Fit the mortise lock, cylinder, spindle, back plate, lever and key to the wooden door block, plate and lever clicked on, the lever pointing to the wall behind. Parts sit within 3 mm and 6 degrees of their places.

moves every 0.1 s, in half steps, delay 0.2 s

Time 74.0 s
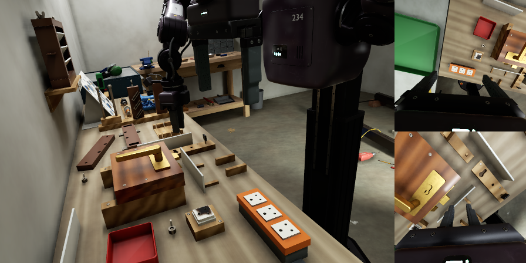C522 R479576447500600500541500591029e484482519 L508526348500600500452500588110e581455368

R534520564502534500500
R534522564502534500500
R532522562500534500500
R532524562500534500500e512516553
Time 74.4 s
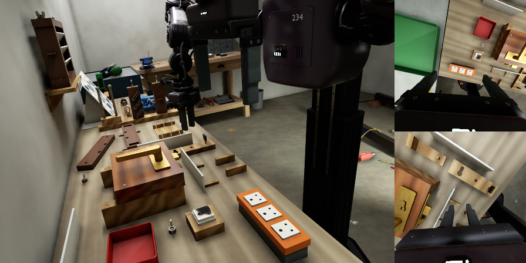C522 R486581461500600500564500577029e485487532 L507526348500600500452500588110e581455368

R531526559500534500500
R528526555500536500500
R526528550500534498500
R523528539500532498500
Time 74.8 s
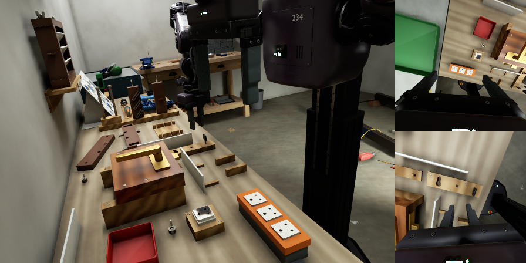C522 R492586474500600500582501557029e488491544 L507526348500600500452500588110e581455368

R516526530500528500500
R511520518502520500500
R505512507502512500500
hold
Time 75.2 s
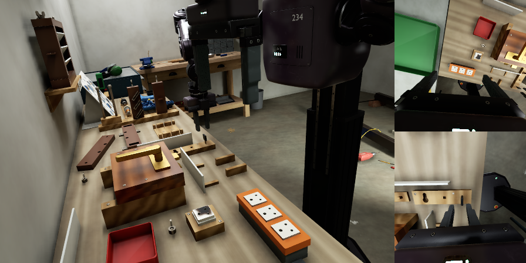C522 R496592482500600500593500537029e490496550 L507526348500600500452500588110e581455368

R502500500
hold
hold
hold
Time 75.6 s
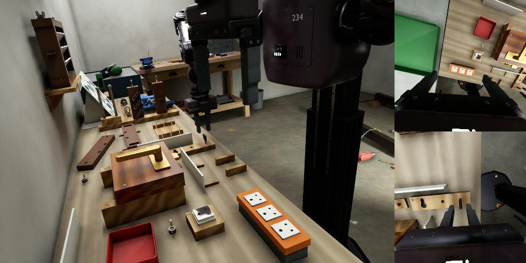C522 R496594483500600500594500534029e490496550 L507526348500600500452500588110e581455368

hold
R502498498
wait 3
R502506500
R502516500500502500500
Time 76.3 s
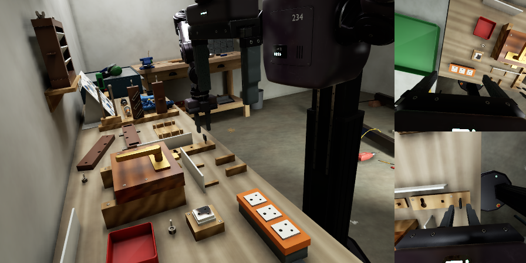C522 R496594482500600500594500534029e489496549 L507526348500600500452500588110e581455368

R504526501500504500500
R504532501
R502526500
R502518500
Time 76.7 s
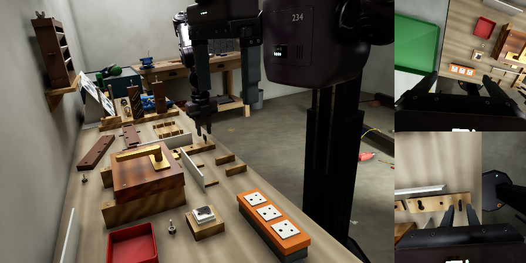C522 R497599482500600501595499532029e488498548 L507526348500600500452500588110e581455368

R502508500
hold
hold
R502498500500500502472
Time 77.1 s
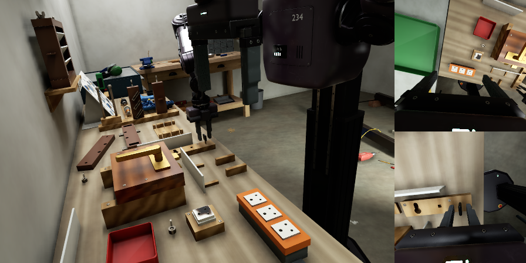C522 R497602482500600501595500532029e488499547 L507526348500600500452500588110e581455368

hold
hold
R502500500
hold
hold
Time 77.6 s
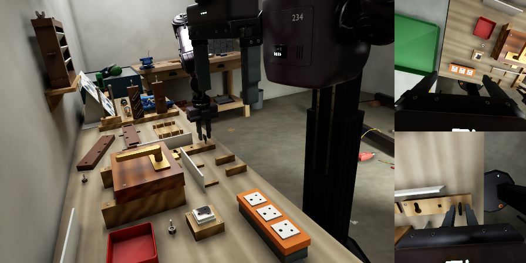C522 R497602482500600500595500532009e488499547 L507526348500600500452500588110e581455368

hold
hold
R500492500
R500484500
R500476500
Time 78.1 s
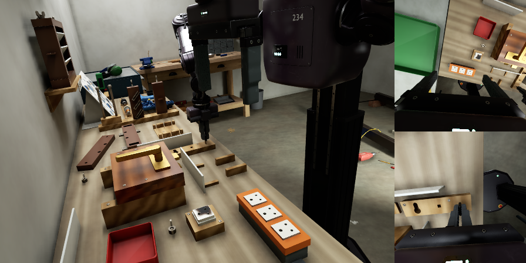C522 R497602483500600501595500532006e488499548 L507526348500600500452500588110e581455368

R498470498
R493462486
R484458470
R472456449
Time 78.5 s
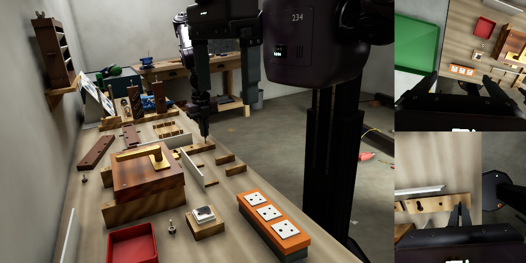C522 R496596482500600500595500532006e489497548 L507526348500600500452500588110e581455368

R461454433
R454456425
R453458421498498500500e485468425
R453462421e492452419
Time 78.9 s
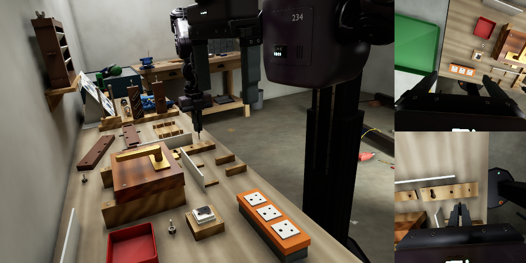C522 R489587470500600501595500532006e485492537 L507526348500600500452500588110e581455368

R453464421e495460415
R451466421e495480415
R451470421e499486416
R451474421e502492413
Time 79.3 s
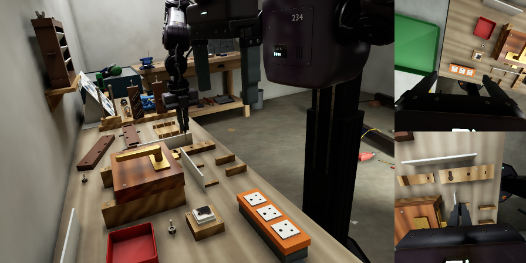C522 R478578452500600500594500533006e483484519 L508526348500600500452500588110e581455368

R451476421e506498409
R454480425500498500500
R460486435
R472496456
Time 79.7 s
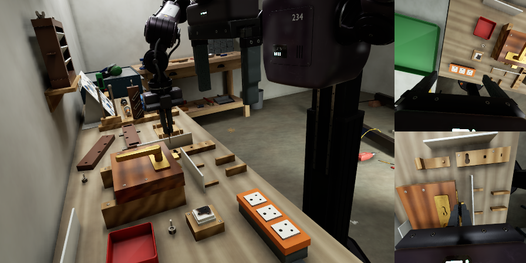C522 R467573434501600500594499533006e485482501 L507526348500600500452500588110e581455368

R484506476
R493504493
hold
hold
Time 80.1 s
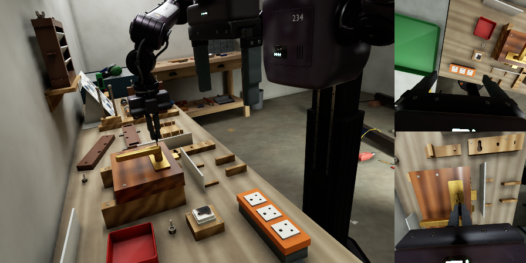C522 R461573425500600500594499534006e486484493 L508526348500600500452500588110e582455368

hold
hold
hold
hold
R503500505
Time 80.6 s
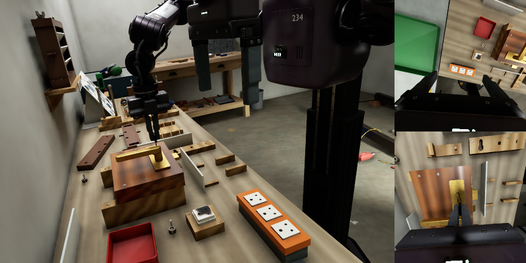C522 R461573425500600500594500534006e486484493 L508526348500600500452500588110e581455368

hold
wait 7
R500500502
R498500502
R495502503
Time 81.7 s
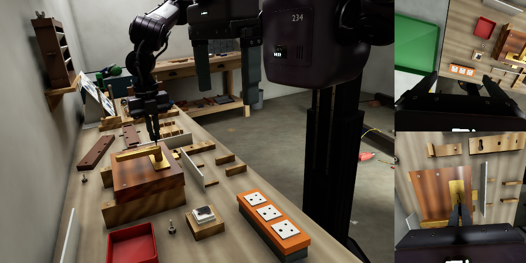C522 R461573425500600500594500534006e486484493 L508526348500600500452500588110e581455368

R493504503
R494504501
R498506502
R502508502
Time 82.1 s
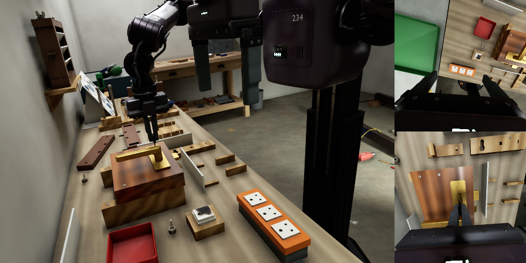C522 R460574425500600500594500534006e486484492 L508526348500600500452500588110e581455368

R502510502
R502508502
R502508502
R501508504
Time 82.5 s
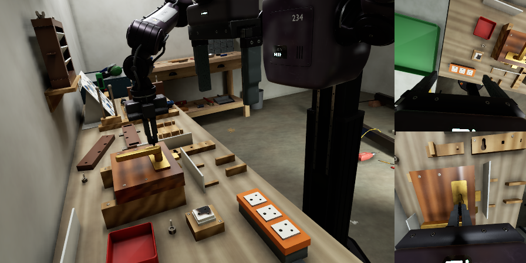C522 R459576425500600500594500534006e486486492 L508526348500600500452500588110e581455368

R501510504
R502510502
R502510502
R502508502
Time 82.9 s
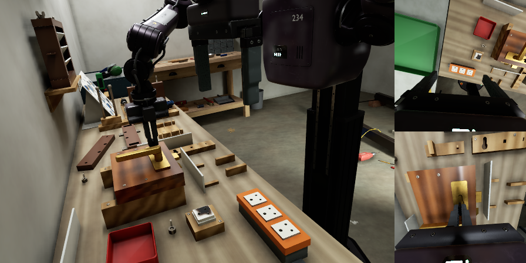C522 R459578425500600500594500534006e486487492 L508526348500600500452500588110e581455368

R502508502
R502508502
R502506502
R502504502
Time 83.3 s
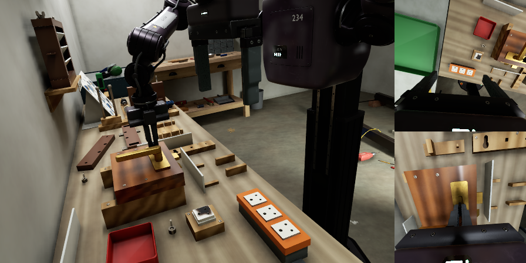C522 R459581425500600500594500534006e485488491 L508526348500600500452500588110e581455368

hold
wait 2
R502502502500500500512
R502500502
hold
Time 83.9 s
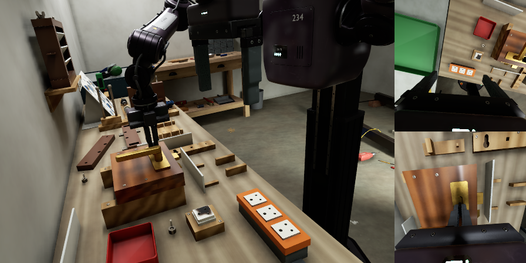C522 R459581425500600500594500534006e485488491 L508526348500600500452500588110e581455368

hold
hold
hold
hold
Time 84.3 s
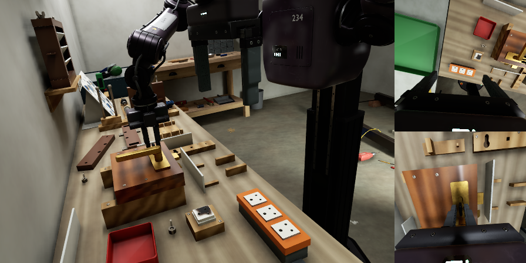C522 R459581425500600500594500534018e485489491 L507526348500600500452500588110e581455368

hold
hold
R502490502
R504482503
R503474505
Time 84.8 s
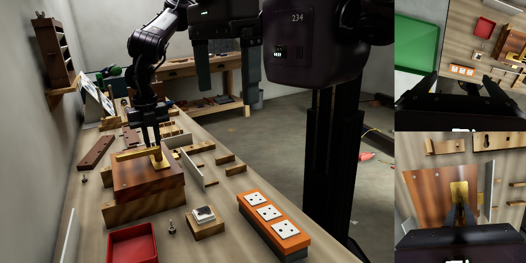C522 R459581425500600500594500534018e486488491 L507526348500600500452500588110e581455368

R503468505
R512460511
R525456519500500500540e504468519
R540454535500500500540e507454536
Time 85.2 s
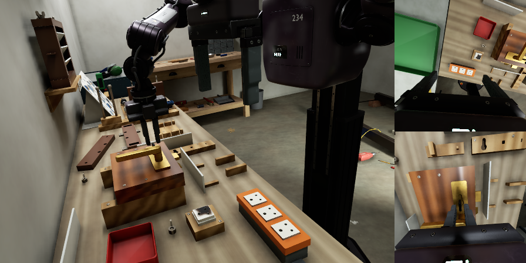C522 R460574425500600500594500534018e486485493 L508526348500600500452500588110e581455368

R555458548500500500540e506456552
R564464556500500500540e504466560
R566468556500500500540e511464555
R561476549500500500533e513470548
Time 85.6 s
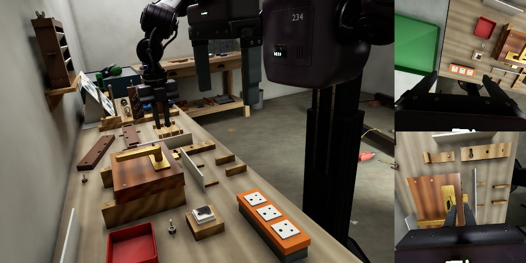C522 R471565435500600500594500534028e487475505 L508526348500600500452500588110e582455368

R553482541e508484540
R537488530
R523494519
R511498508
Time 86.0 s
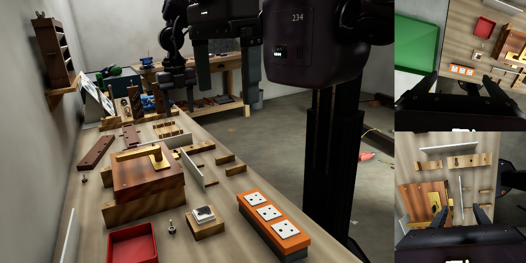C522 R482561444499600500594501534061e489470515 L508526348500600500452500588110e581455368

hold
R502498502
hold
hold
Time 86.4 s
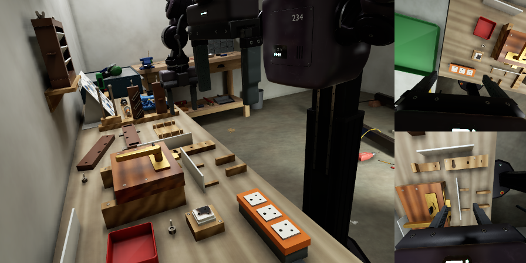C522 R483561444500600500594500534061e489470516 L507526348500600500452500588110e581455368

hold
hold
hold
hold
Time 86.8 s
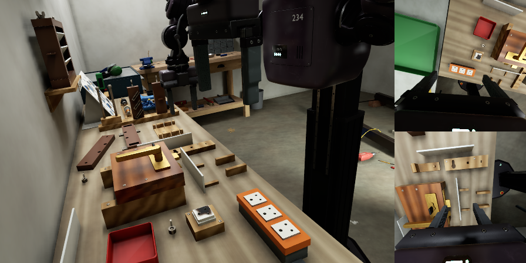C522 R483561445500600500594500534061e489470516 L508526348500600500452500588110e581455368

hold
hold
hold
hold
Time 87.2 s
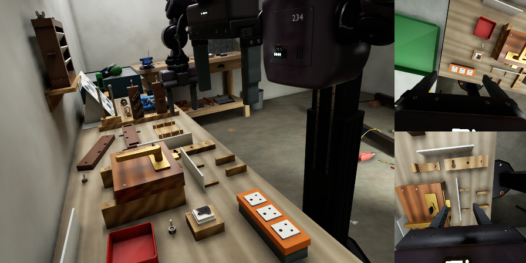C522 R483561445500600500594500534061e489470516 L507526348500600500452500588110e581455368

done
